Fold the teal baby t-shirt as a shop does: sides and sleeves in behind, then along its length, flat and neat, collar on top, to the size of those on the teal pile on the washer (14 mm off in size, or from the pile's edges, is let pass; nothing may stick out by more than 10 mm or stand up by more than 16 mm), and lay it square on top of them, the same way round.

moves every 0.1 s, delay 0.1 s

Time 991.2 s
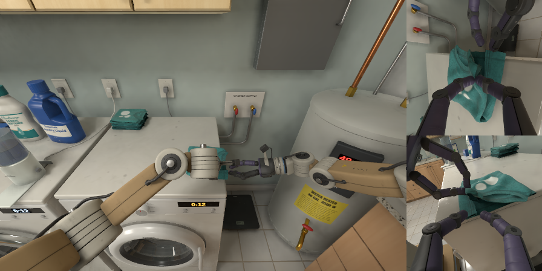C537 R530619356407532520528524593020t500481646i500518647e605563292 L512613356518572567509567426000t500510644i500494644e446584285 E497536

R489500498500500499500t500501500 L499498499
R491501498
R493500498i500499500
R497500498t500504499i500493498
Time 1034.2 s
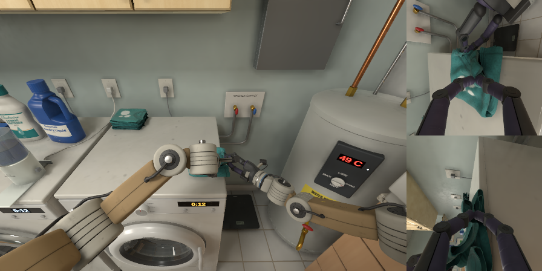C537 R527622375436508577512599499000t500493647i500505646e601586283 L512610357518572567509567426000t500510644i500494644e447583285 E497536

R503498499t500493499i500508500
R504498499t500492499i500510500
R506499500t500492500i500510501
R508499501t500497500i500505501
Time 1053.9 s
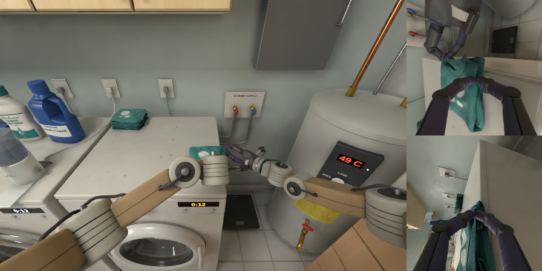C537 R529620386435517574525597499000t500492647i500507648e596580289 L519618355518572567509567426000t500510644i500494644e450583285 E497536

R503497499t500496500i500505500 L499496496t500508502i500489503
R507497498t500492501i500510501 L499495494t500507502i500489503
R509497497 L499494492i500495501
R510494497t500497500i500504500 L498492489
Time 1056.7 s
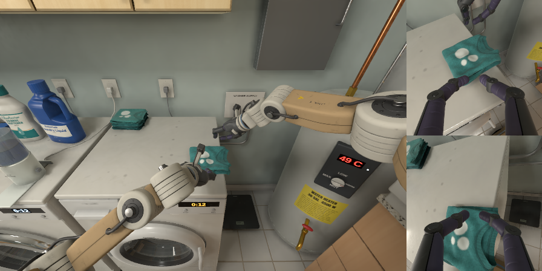C537 R518602387459577549591536521016t500484646i500516647e570536303 L500605344525561575592509462017t500517646i500484647e431600273 E497536

L497498499500498498500
R501498498
hold
hold
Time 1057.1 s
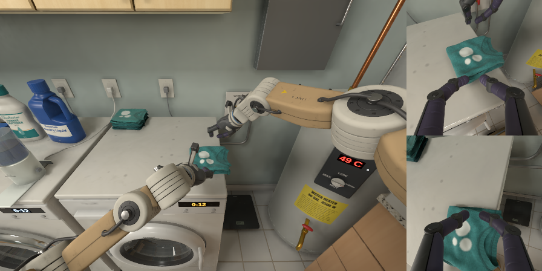C537 R516601387462579548593531523016t500484646i500516647e567535303 L499604345524561576594505466017t500517646i500484647e431600273 E497536

hold
hold
R501500497
hold
hold
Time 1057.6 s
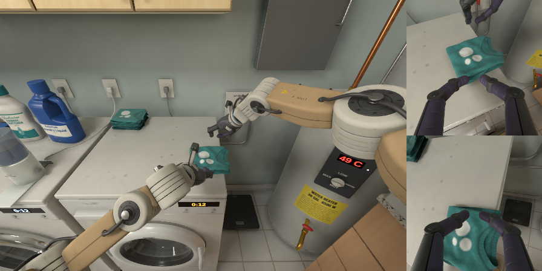C537 R516602387462579548593531522016t500484646i500516647e567535303 L499604345524561576594505466017t500517646i500484647e431600273 E497536

R500498498
hold
R496500495t500502499i500497499 L500501498502498499500
R489503490t500506498i500492497 L500507498504495498500
R483506486t500502499i500497499 L499512498505493498500t500499500i500501500
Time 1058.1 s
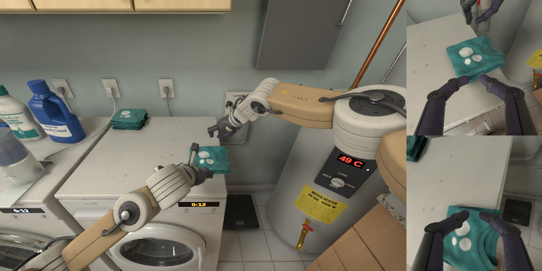C537 R515602386462579548593531522013t500485646i500514646e567535303 L499605344523559577594505468017t500517646i500484647e427597276 E497536

R482507486t500504499i500494498 L498513498506493498500
R483508486t500498501i500504502 L499513497506493497500t500497499i500504499
R485508487i500504502 L499513497506492497500t500499500i500501500
R488508489t500502501i500499502 L499512498505492497500
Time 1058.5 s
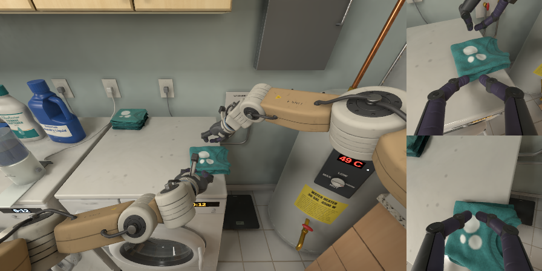C537 R508605382462579548593531522006t500488645i500510645e566536303 L498610344518552584597504477014t500516646i500485646e422587284 E497536

R490509490 L500511498505493498500
R491509491t500504500i500495500 L500511497505493498500
R494509493t500504501i500494500 L499510498506492498500
R496509495t500504501i500495500 L499508499505493498500
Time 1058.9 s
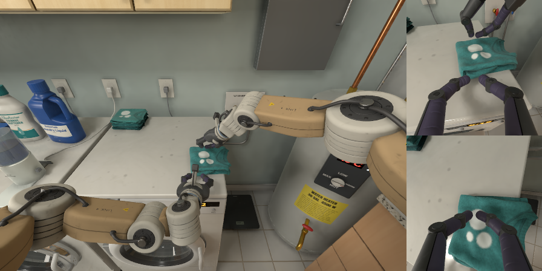C537 R503610378462579548593531522002t500490646i500509647e564539303 L497616344509543590599501490013t500516646i500485646e428575292 E497536

R499510496t500505500i500496500 L499507499e511505498
R500510496t500506497i500491496 L499507500e504511495
R500511496t500507496i500489495 L499507502
R499511497t500504498i500493497 L500506503
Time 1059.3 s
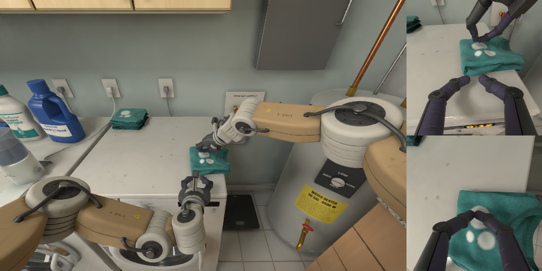C537 R502614377462579548593531522000t500494646i500507647e564540303 L497618345505541591600500494013t500516646i500485646e431575292 E497536

R500512498 L500506503
R500508498 L500504504
R500503498t500511495i500484492 L499501505e499512494
R500500498t500517491i500474485 L499499506
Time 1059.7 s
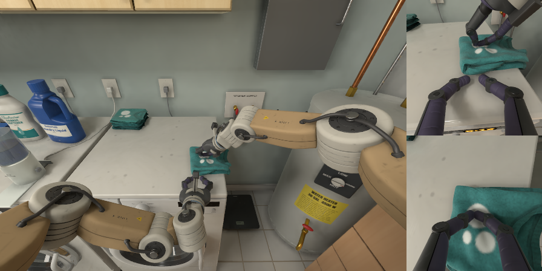C537 R502619377462579548593531522000t500493646i500506647e564544303 L497621347505541591600500494013t500516646i500485646e432579290 E497536

Rt500520489i500471482 L499498505
L500497505
L500497504e499509494
L500497504
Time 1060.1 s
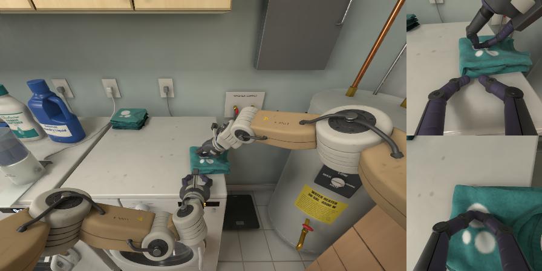C537 R502619377462579548593531523000t500495646i500505646e564544303 L497621350505541591600500494013t500516646i500485646e432580289 E497536

L500496504
L500497504
L500497504e500509494
L500498503
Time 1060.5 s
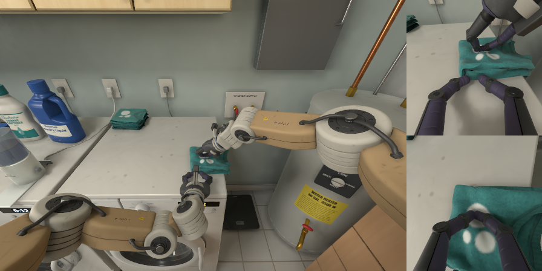C537 R502619377462579548593531523000t500495646i500505646e564544303 L497620352505541591600500494013t500516646i500485646e432583288 E497536

L499498502
hold
hold
hold
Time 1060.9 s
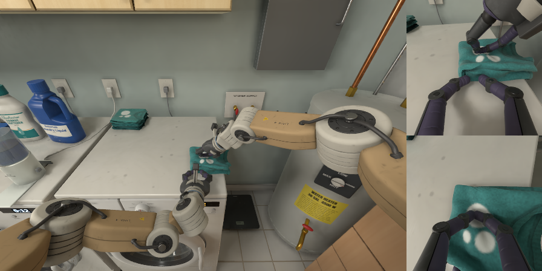C537 R502619377462579548593531523000t500495646i500505646e564544303 L497620354505541591600500494013t500516646i500485646e432584287 E497536

hold
hold
L501498498
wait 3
L500498497
L499498495500501500500
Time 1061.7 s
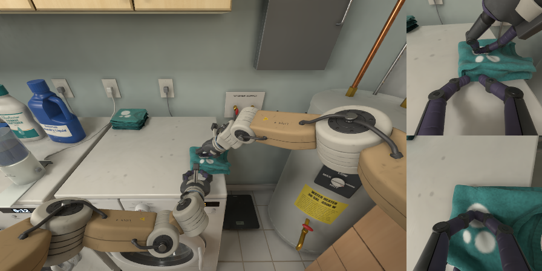C537 R502619377462579548593531523000t500495646i500505646e564544303 L497620353505541591600500494013t500516646i500485646e432584287 E497536

L499498492
L499498491
L500496489e502500500
L500496488e503499500
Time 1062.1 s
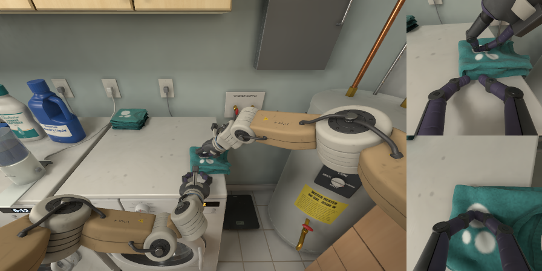C537 R502619377462579548593531523000t500495646i500505646e564544303 L497620350506541591600500493013t500516646i500485646e432583288 E497536

L500495486
L500494485
L500494486
L500494488
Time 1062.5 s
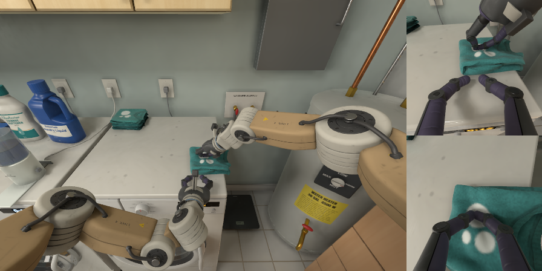C537 R502619377462579548593531523000t500495646i500505646e564544303 L497618346506540591600500493013t500516646i500485646e433580290 E497536

hold
hold
L499498498
hold
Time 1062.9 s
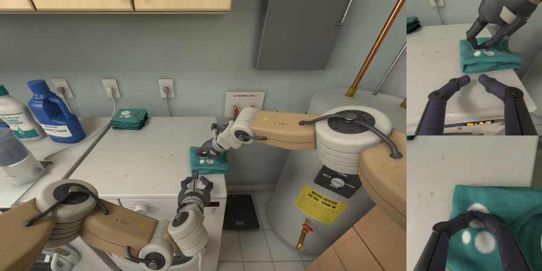C537 R502619377462579548593531523000t500495646i500505646e564544303 L497618344506541591600500493013t500516646i500485646e435576291 E497536

L499497499499500500500
L499491502497502500500
L498483506496504501500
L497481509495505501500
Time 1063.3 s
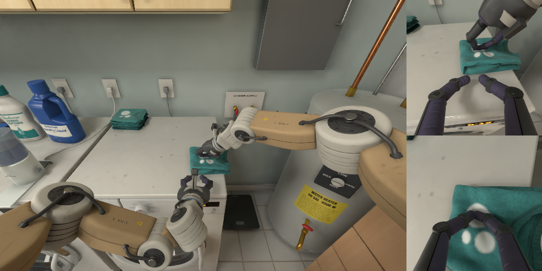C537 R502619377462579548592531523000t500495646i500505646e564544303 L497615344507543590600500492013t500516646i500485646e433577291 E497536

L497483511495506501500t500495500i500505500
L497488512496506501500
L498493514497505501500t500495500i500505500
L498497517497504500500t500495500i500505500
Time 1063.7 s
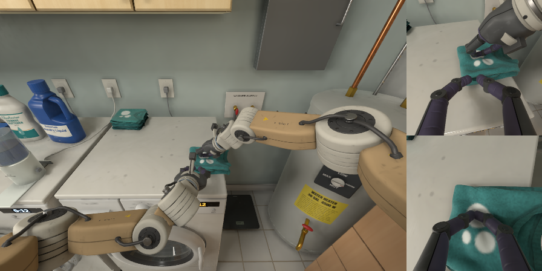C537 R502619377462579548593531523000t500495646i500505646e564544303 L496610351514551585599502483004t500511646i500490647e427591282 E497536

L497499519496504500500t500495500i500505500
L497500519497504500500t500495500i500505500
L498500519497505501500t500495498i500508497
L499500516497505501500t500488494i500518491
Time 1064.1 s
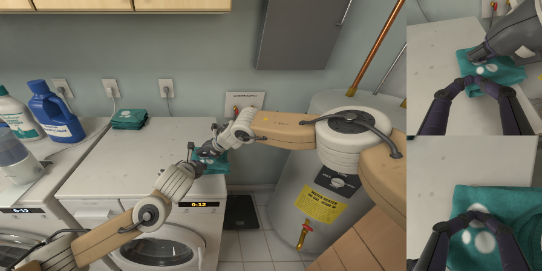C537 R502619377462579548593531523000t500495646i500505646e564544303 L495610359518556581597502477000t500506647i500493647e432599275 E497536

L499502511497504500500t500493497i500510496
L500504507t500496499i500506498
L500506504t500497499i500505498
R500499498 L500508503500500500500t500497498
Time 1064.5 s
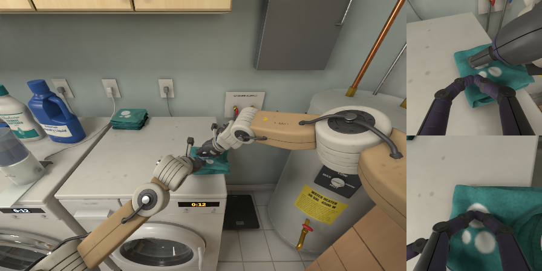C537 R502619377462579548593531523000t500495646i500505646e564544303 L495612363521558579596501473000t500506646i500493647e436600273 E497536

L500511502
L500513501
L500514499
R500499498 L499509498
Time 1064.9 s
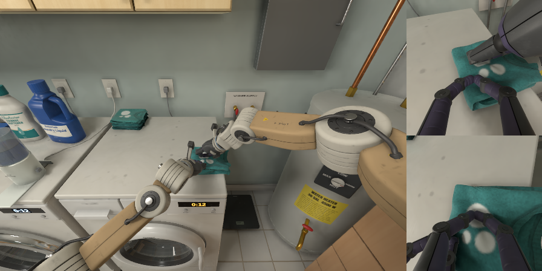C537 R502619377462579548593531523000t500495646i500505646e564544303 L495618364521559578596501473000t500506646i500494647e436601272 E497536

R499499497500501500500 L498503498500501500500t500490495i500515492
R498499495500503500500 L497499497500503500500t500483491i500524486
R498499493500504500500 L496498495501504500500t500481489i500527483
R498498492500504500500 L495499494501504500500t500481490i500528484
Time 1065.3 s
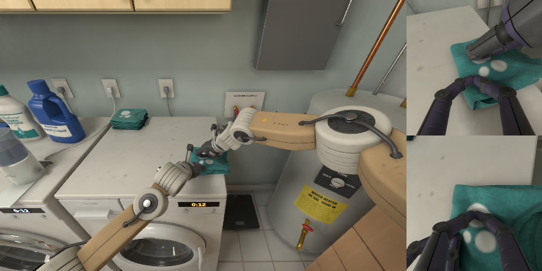C537 R502620376464579550593531519000t500495646i500505646e564544303 L494620363523558578596501470000t500505645i500495646e435603270 E497536

R498498492500504500500 L495498494500505500500t500481490
R497499492500505500500 L495499494500505500500
R497499492500505500500 L495498494500505500500i500528483
R497499492500505500500 L495499494500505500500e497504495
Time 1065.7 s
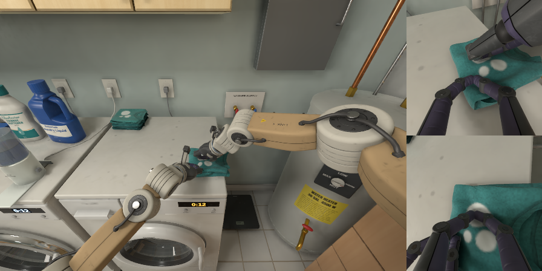C537 R501620373467579552594531513000t500495646i500505646e564543303 L492620361529558576593501464000t500505645i500494647e433606266 E497536

R497498493500504500500 L496499495500504500500
R498499495500503500500 L496499496500503500500
R499499496
R500499497500501500500
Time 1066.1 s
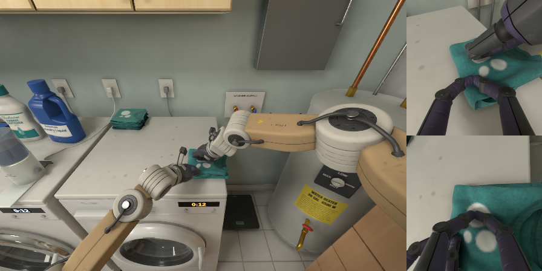C537 R500619372469579553595531509000t500495646i500505646e563543303 L491620360532558575592501460000t500505645i500494647e432607265 E497536

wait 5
R501499499
hold
hold
B502504500
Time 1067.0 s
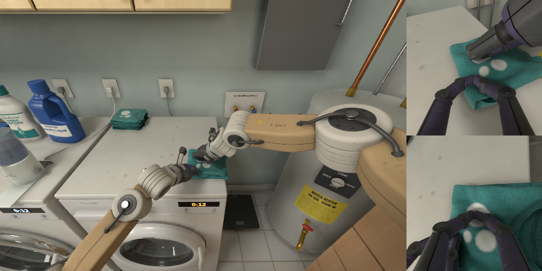C537 R500619371469579553595531508000t500495646i500505646e563543303 L491620360532558575592501460000t500505645i500494647e432607265 E497536

B507515500
L498499499 B514529500
B519541500
B521545500
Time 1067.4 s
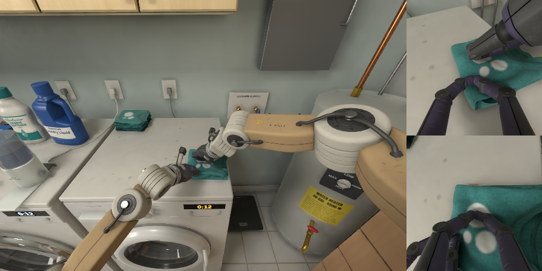C537 R499619372469579553595531508000t500495646i500505646e563543303 L490619360532558575592502460000t500505645i500494647e433607264 E497536

B519541500
B515532500
B508517500
hold
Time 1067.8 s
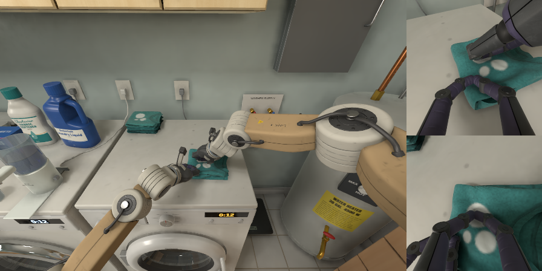C537 R501620371470579553595530508000t500495646i500505646e565543303 L492620359532558575592501460000t500505645i500494647e434607264 E497536

hold
hold
hold
hold
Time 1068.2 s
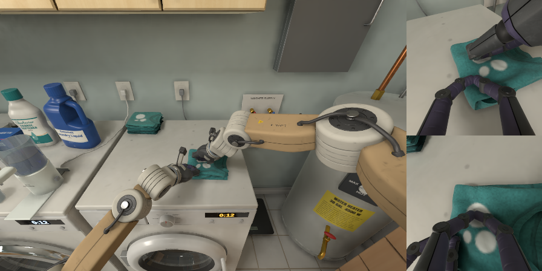C537 R500619371469579553595531508000t500495646i500505646e563543303 L491620360532558575592501460000t500505645i500494647e432607265 E497536

hold
hold
R501498497 L500499497
R501498495 L500499496
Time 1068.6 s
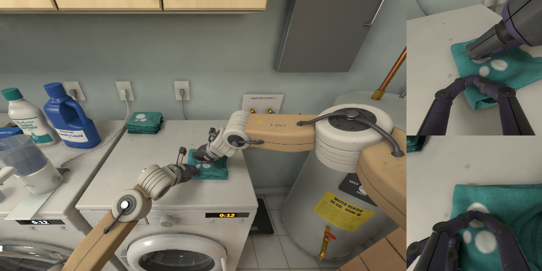C537 R500619371470579553595531508000t500495646i500505646e563543303 L491620360532558575592501460000t500505645i500494647e432607265 E497536

R501499492500501500500 L500499493500501500500
R501499490500502500500 L500498490500502500500
R501498488500502500500 L500498488500502500500
R501498486500502500500 L500498487500502500500
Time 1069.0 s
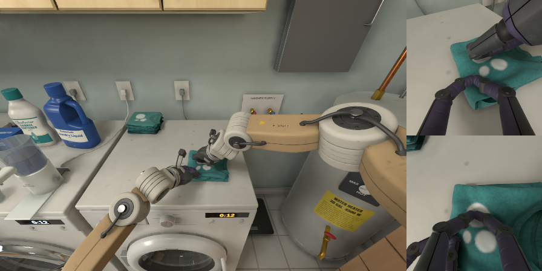C537 R500619368470579554595531507000t500495646i500505646e564543303 L491619357533558574591501458000t500505645i500494647e432608263 E497536

R502499485500503500500 L500499486500502500500
R502499484 L500499486500503500500
R501499484500502500500 L501499486
R501499486500502500500 L501499487500502500500
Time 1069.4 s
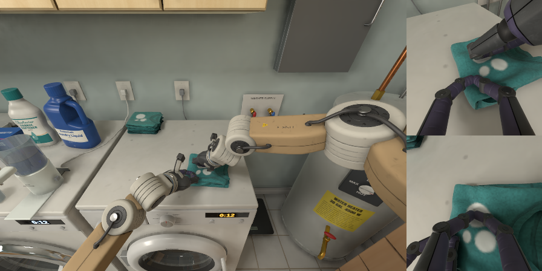C537 R501619363472579555595531504000t500495646i500505646e566542304 L491620351536558573589501455000t500505645i500494647e431610259 E497536

R501498487500502500500 L501499488500502500500
R501498488500502500500 L501498490500502500500
R501499491 L501499492
R501499494 L500499494500501500500
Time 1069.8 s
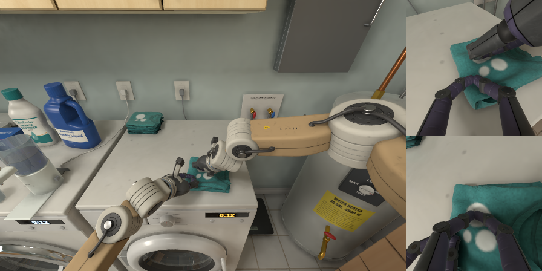C537 R501619358473578556595531501000t500495646i500505646e568541304 L491619347538558572588501453000t500505645i500494647e431612255 E497536

hold
R500499498
R500499499500501500500
hold
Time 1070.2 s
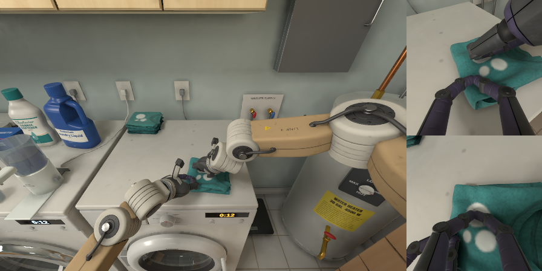C537 R501619357474579556595531501000t500495646i500505646e568541304 L491620346538558572588501452000t500505645i500494647e431612255 E497536

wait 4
R499499499 L500499499
hold
hold
hold
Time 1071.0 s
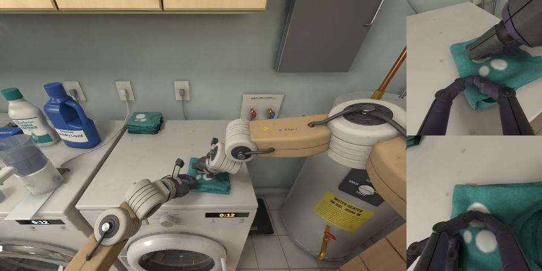C537 R501620357474579556595531500000t500495646i500505646e567541304 L491620346538558572588501452000t500505645i500494647e431612255 E497536

R502499498 L501499499 B500500501
R503499498 L503499499500501500500 B501500503
R506498497500501500500 L505499498500502500500 B502499507
R508498497500503500500 L507499498500502500500 B502497511
R511499496500503500500 L509499497500503500500 B503496514
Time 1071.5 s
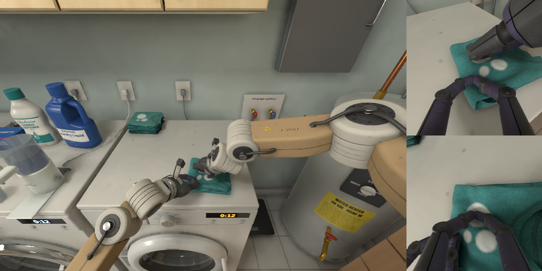C537 R502620357474579556595531500000t500495646i500505646e568541304 L492620346539558571587501451000t500505645i500494647e432612255 E497536

R513499495500504500500 L512498496501504500500e503498504 B504496517
R514499494500504499500 L513499496500504500500 B504496519
R514499494500504499500 L513499496500504500500 B504495521
R516499493500505500500 L514498494500505500500 B504494522
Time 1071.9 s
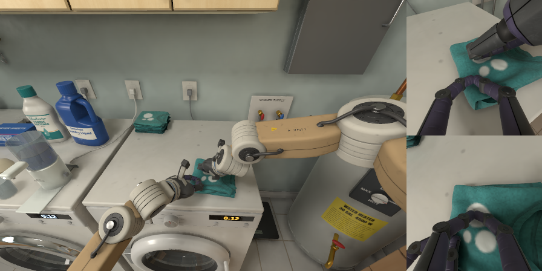C537 R508620355478579558595531494000t500495646i500505646e572540304 L497620345543558569584501446000t500505645i500494647e434612255 E497536

R516499492500505500500 L515498494500505500500 B505494523
R516499492500504500500 L514499495500504500500 B505495522
R514499493500504500500 L513499495500504500500 B505495522
R513499493500504500500 L511499495500504500500 B504495520
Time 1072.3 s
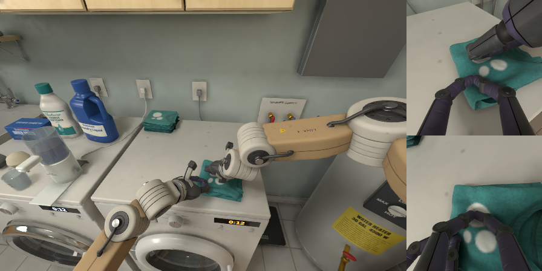C537 R514620352481579559594531488000t500495646i500505646e576540304 L503620343547558566581501441000t500505645i500494647e437611255 E497536

R511498494500504500500 L510498495500504500500 B504496518
R509498494499503500500 L509498495500503500500 B503497515
R507499496499503499500 L506499496500502500500 B502497512
R504499497 L504499497 B501498507
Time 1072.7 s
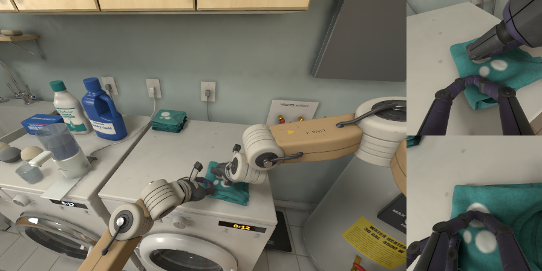C537 R519620350484579559593531483000t500495646i500505646e578540303 L507620341550559564578501437000t500505645i500494647e439611255 E497536

R502498497 L502499498500501500500 B501499504
hold
hold
hold
